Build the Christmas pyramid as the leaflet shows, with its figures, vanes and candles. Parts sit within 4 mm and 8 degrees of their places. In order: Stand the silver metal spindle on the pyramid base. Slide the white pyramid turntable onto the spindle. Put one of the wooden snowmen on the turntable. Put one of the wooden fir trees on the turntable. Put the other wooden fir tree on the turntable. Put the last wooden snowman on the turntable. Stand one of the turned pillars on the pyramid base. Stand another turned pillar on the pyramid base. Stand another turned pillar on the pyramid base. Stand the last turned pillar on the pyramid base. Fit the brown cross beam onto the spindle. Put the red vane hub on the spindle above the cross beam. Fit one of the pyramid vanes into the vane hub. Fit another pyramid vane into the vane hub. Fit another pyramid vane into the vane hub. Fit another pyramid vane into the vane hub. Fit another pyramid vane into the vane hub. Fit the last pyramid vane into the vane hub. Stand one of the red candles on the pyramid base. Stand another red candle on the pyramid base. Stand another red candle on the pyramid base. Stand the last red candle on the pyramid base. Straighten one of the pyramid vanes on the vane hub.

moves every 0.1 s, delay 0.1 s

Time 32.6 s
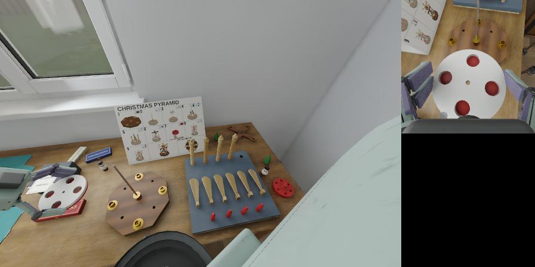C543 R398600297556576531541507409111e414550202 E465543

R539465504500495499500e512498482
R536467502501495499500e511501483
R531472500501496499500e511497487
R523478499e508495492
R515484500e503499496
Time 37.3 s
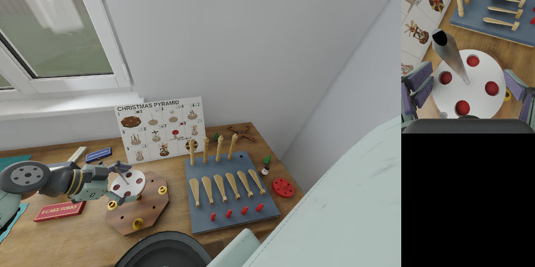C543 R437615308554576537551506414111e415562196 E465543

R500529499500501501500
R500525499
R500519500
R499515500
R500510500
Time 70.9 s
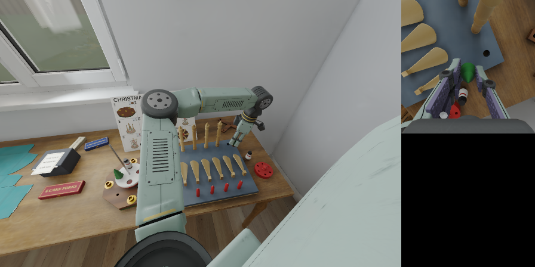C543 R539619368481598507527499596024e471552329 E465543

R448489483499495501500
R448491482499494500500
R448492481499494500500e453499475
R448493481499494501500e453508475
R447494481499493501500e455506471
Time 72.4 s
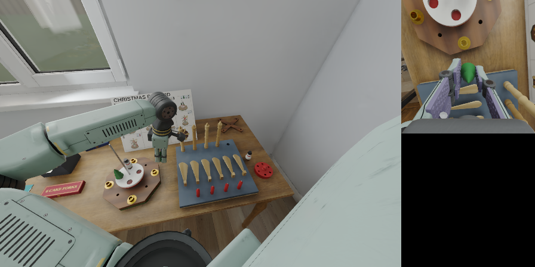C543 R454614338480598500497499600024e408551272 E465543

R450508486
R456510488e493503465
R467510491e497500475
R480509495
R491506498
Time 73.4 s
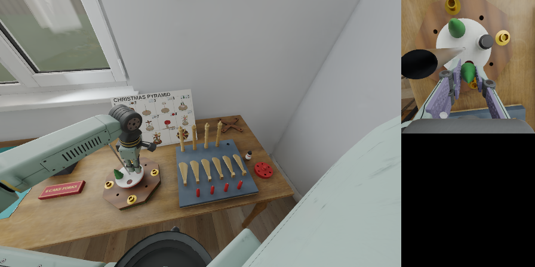C543 R430620331480598499495500600024e402554251 E465543

R498503501
R498505502500499501500
R499505501500499501500
R500504500
R500505500
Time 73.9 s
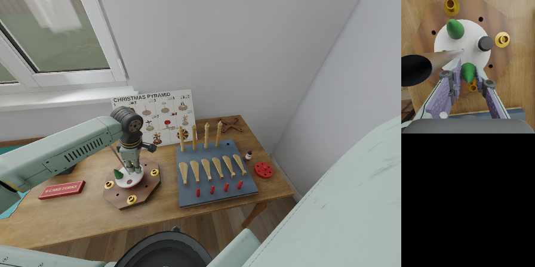C543 R429622331478598499494499600024e402555251 E465543

R500505500
R500505500
R500504500
R500503500
hold
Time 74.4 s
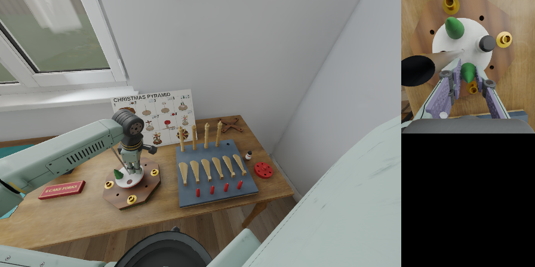C543 R429624331478598499494499600024e402556251 E465543

R501500500
hold
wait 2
R500500500500500500510
R500500500500500500509
hold
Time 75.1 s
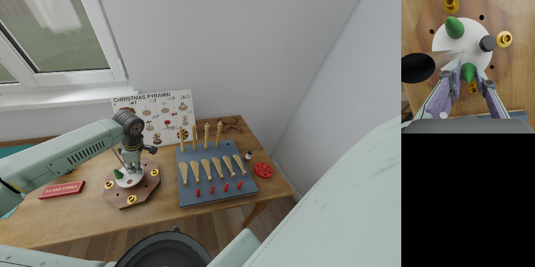C543 R429624331478598499494499600025e402556251 E465543

hold
R501496500
R502490500
R504483500
R505479500
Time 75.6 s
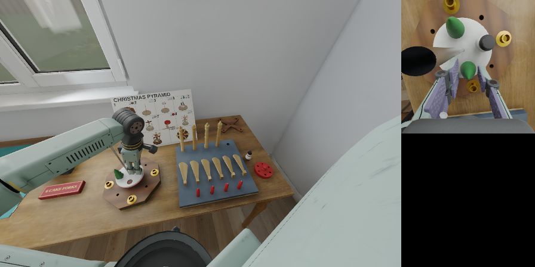C543 R430622331478598499494499600033e402555251 E465543

R513478502
R527480504
R540483506
R548486507500499500500
R553489508500499500508
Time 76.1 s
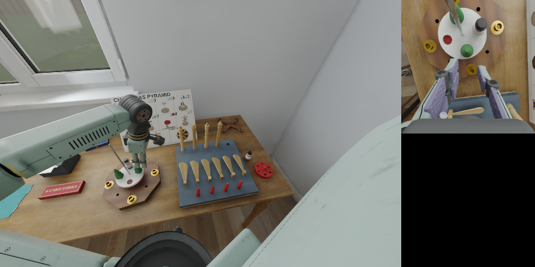C543 R441612333478598500494499600033e405548257 E465543

R553493509499498499500
R554496510
R553499511500498499500e519503547
R553502512e521512551
R553504513500498500500e525509550
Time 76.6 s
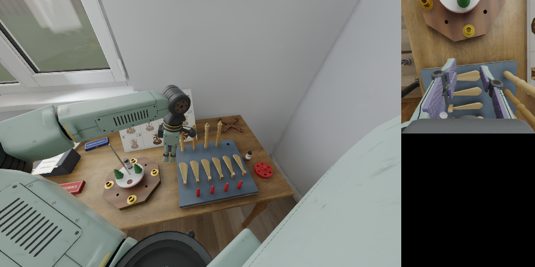C543 R470608338478598498491500600041e414544281 E465543

R553505513500498500500
R552505512500498499500
R553505512500498499500
R553506513500498499500
R553506512500498499500
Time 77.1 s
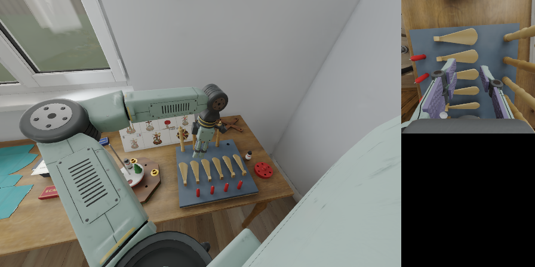C543 R499611345478598497487500599041e431545306 E465543

R552506512500498499500
R553506512501498499500
R553507512501498500500
R553507512
R553507512500499499500
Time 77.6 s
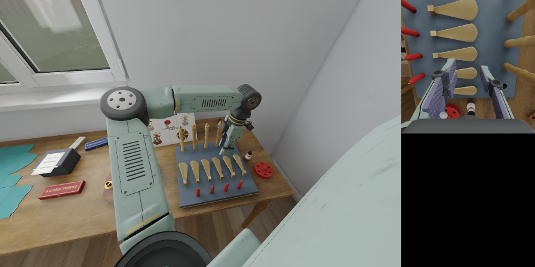C543 R527614352479598496483500599041e456547322 E465543

R552507512
R553509512
R548509511
R543509510
R532508508e534504502
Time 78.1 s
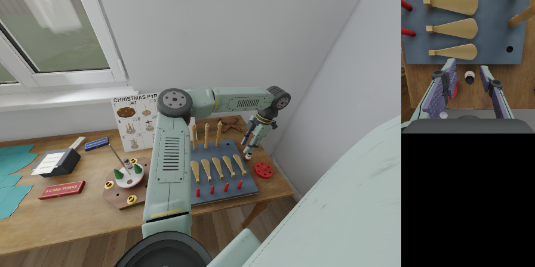C543 R555618358479598495482501598041e483553331 E465543

R521507506e521499499
R509505504e509501500
hold
R500501501
hold
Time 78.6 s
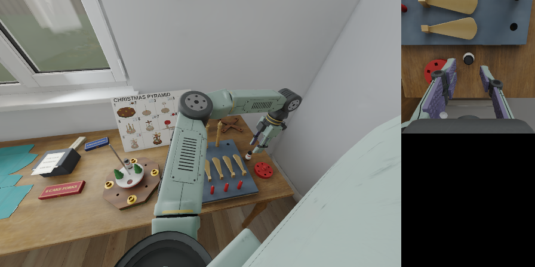C543 R565621360479598496482501598041e494554331 E465543

hold
R499506500
R498513500
R496520500501499500500
R495522499
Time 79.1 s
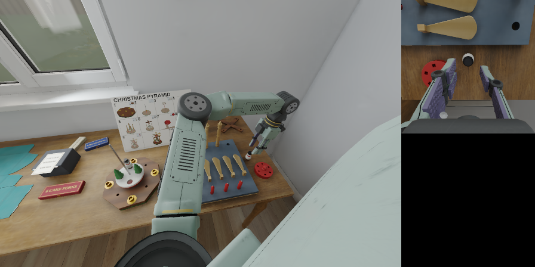C543 R565625360480598496482500598041e493556332 E465543

R495523499500500500500
R496522500
R496520500
R496516499
R497512499
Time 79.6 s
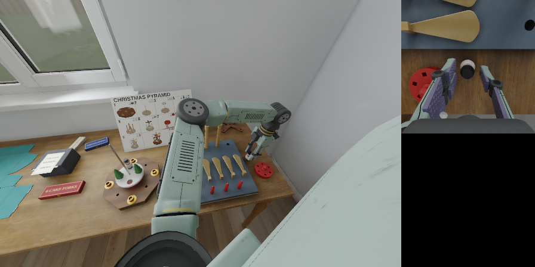C543 R562636360480598496482500598041e491561333 E465543

R499507500
hold
R500500500
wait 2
R500500500500500500480
hold
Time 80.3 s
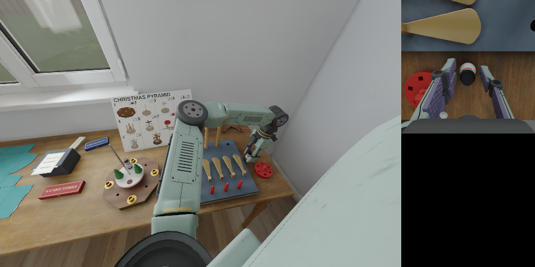C543 R562639360480598496482500598041e490562333 E465543

hold
hold
hold
hold
hold
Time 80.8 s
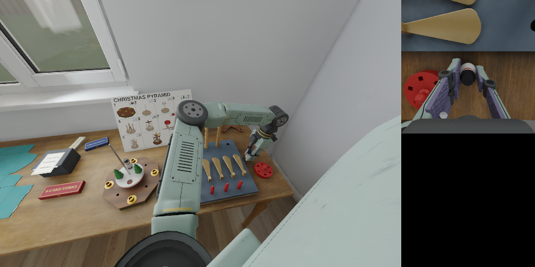C543 R562639360480598496482500598025e490563333 E465543

R500500500500500500493
R500499500500500500504
R500492500
R498484500
R488476497
R476470494
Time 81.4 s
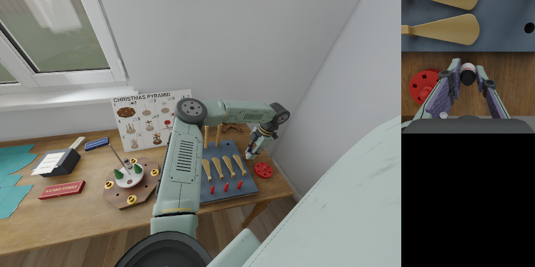C543 R561635360480598496482500598025e490561333 E465543

R464467492
R456469489
R452473487499502501500
R452477486499503501500
R450480485499504500500
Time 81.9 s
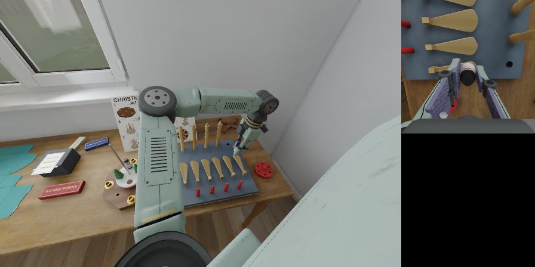C543 R540619354480598497484499599025e470549328 E465543

R449483484499505500500e449500481
R448486483499505501500e449506479
R448489483499505501500e452502474
R448491483499506501500
R447492482499506500500
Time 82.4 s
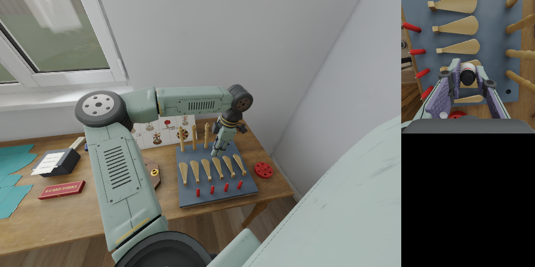C543 R513611345480598499493499600025e443547316 E465543

R447495482500506500500
R446497482500506501500
R447500482499507501500
R448501482499507500500e464504451
R447503482499506500500e467504447
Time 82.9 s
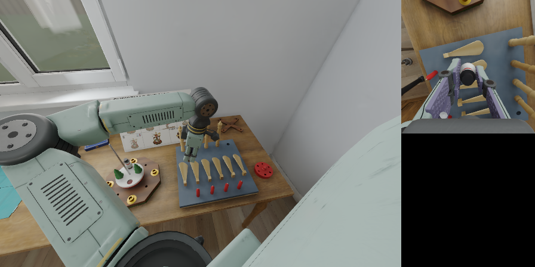C543 R485609335479598501505500600025e420548294 E465543

R447504483500506501500
R447506484500506501500
R447507484500505500500
R447509484499504500500
R448510485500504501500
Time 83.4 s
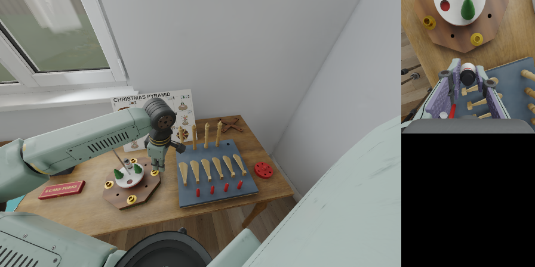C543 R456612326480598504515499599025e404554264 E465543

R447511487500504501500
R448512489
R454512491500501501500
R461513492
R474511495
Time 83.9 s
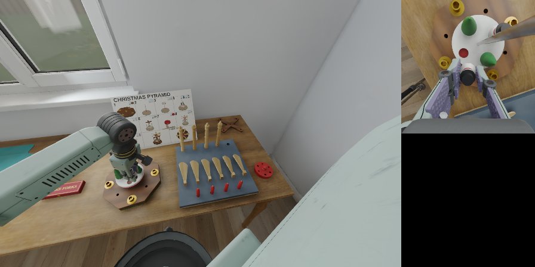C543 R429618319480598504520500598025e400563238 E465543

R486509498500500500500
R494505500
hold
hold
hold
R501501501
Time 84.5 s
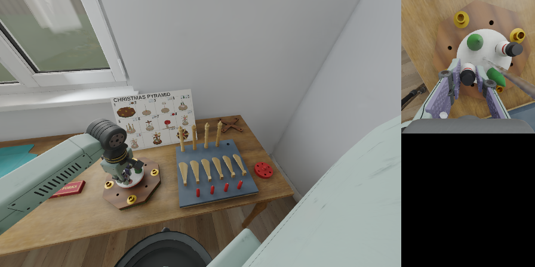C543 R424621319480598504520500598025e400565233 E465543

R502503501500500501500
R502505501
R502505501
R501505500
R500505500
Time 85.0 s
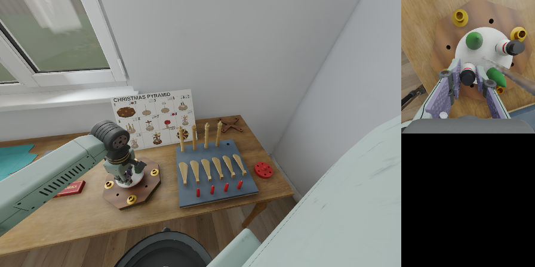C543 R424623319479598504520500598025e400566234 E465543

R500505500
R500505500
R500504500
R500502500
hold
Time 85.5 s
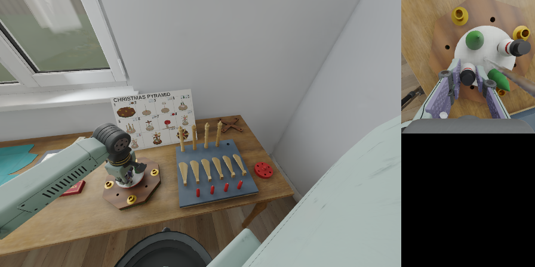C543 R424625319479598504520500598025e400567234 E465543

hold
R500500500500500500510
hold
hold
hold
R500498500
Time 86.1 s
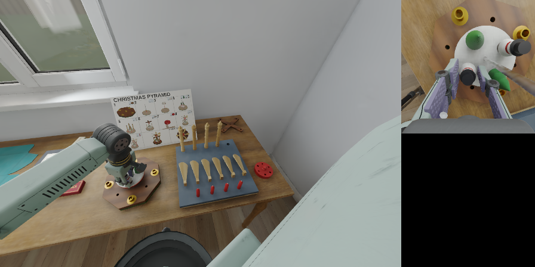C543 R424625319479598504520500598036e400567234 E465543

R502492500
R503485500
R505480499
R507476501
R512474508
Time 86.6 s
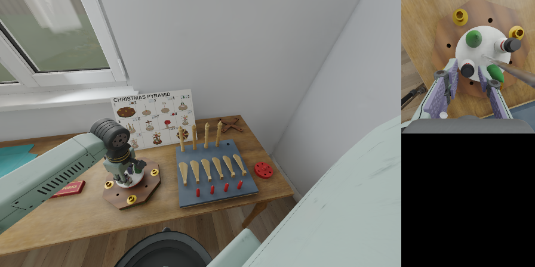C543 R426620319479598505520500598035e400564234 E465543

R519473517500501498500
R526473526499502497500
R532473533499502496500
R534475536499503496500
R534477536499503495500e509491549
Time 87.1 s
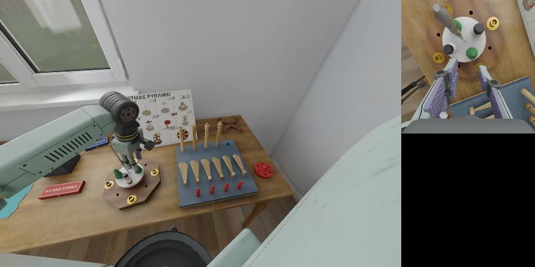C543 R437605329482598504522500597035e402555250 E465543

R534478537499503494500
R534480537499504494500
R535481537499504495500
R536481538499503495500
R536483538499503495500
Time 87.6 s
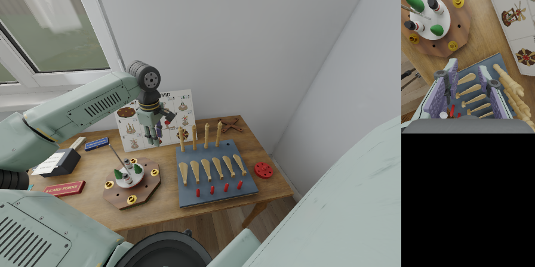C543 R456594349492600502529500596035e409551276 E465543

R535488537499503496500
R530496534500502497500
R523504528500502498500
R514509518
R506510509
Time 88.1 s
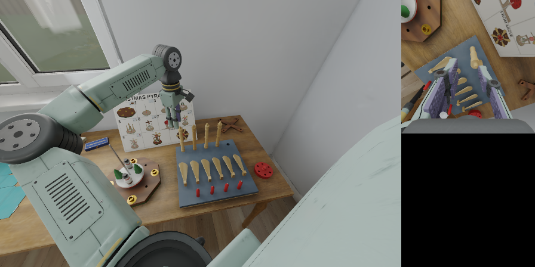C543 R473589368499600500533501594035e422549297 E465543

R501505503501500499500
hold
hold
hold
R499508500
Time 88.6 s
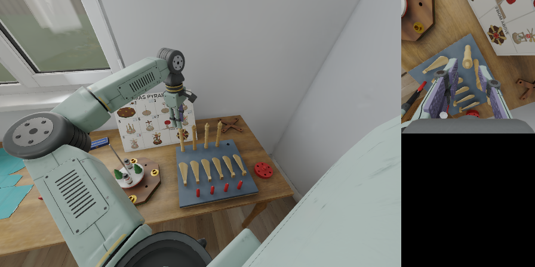C543 R474592370500600500534500594035e423550299 E465543

R499516500
R499522500
R500523500
R500522499
R500519500
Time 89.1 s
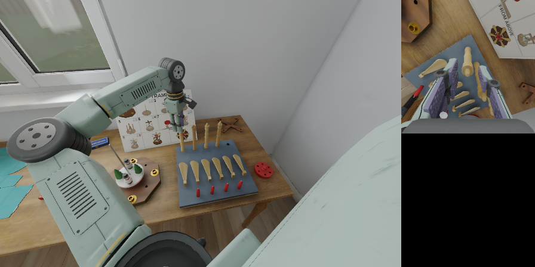C543 R474600370500600500533500594035e421554299 E465543

R500514500
R500508500
R500503500
hold
hold
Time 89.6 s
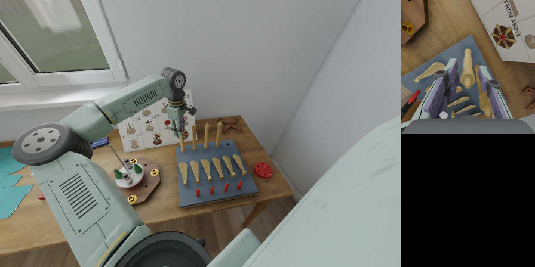C543 R474606370500600500534500594035e420557299 E465543

R500500500500500500477
hold
hold
hold
hold
hold
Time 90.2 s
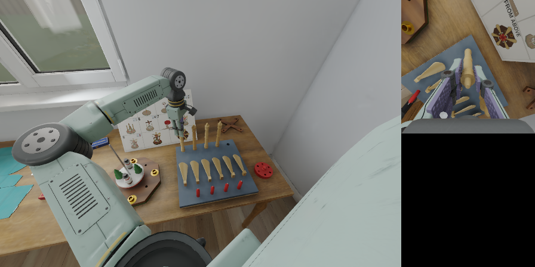C543 R474606370500600500534500594019e420557299 E465543

hold
hold
R500499500500500500492
R500493500
R500487500
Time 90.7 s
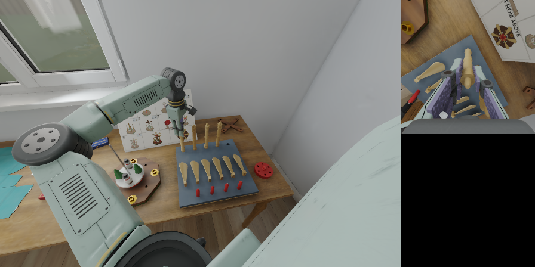C543 R474606370500600500534500594018e420557299 E465543

R500482500
R498479499
R489476497
R478474495
R464478492
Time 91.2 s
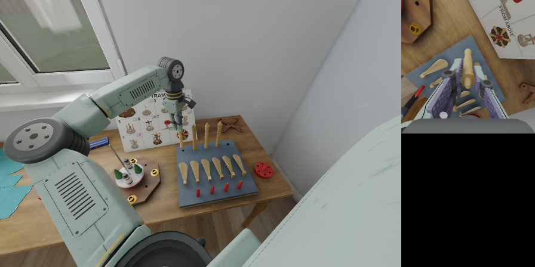C543 R472596370500600500534500594018e420552297 E465543

R453484491
R447489491
R447493491499501500500
R447496491499503500500
R446498489500504501500
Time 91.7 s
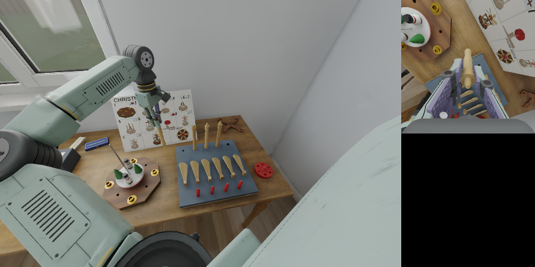C543 R448588365501600500534500594018e413551285 E465543

R448501486500504501500e490493472
R448502483500504501500e491491470
R451504479500503500500
R453507475500503500500
R458511469500503500500
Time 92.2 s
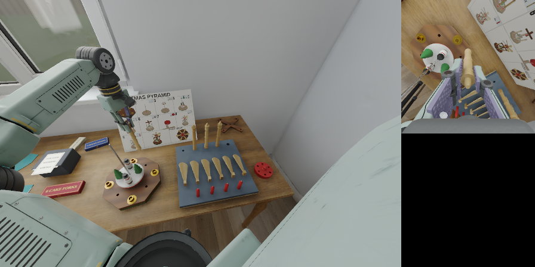C543 R420589357500600500541500591018e407551270 E465543

R464514465499503501500
R473516466499502501500e494499463
R483518471e498494466
R490516480500501500500
R496512490
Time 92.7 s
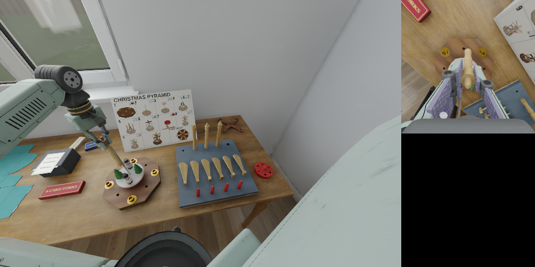C543 R403596340499600499544501590018e403553251 E465543

hold
R500502499
hold
hold
hold
R500502501
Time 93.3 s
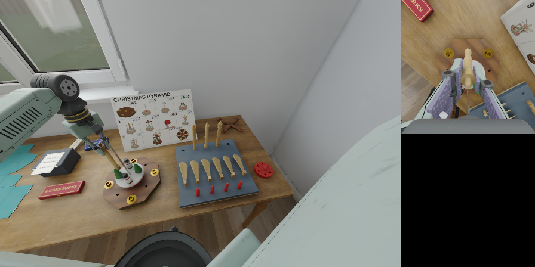C543 R402599337500600499545501589018e402554248 E465543

R500505501
R499506501
R500505500
R500505500
R500506500
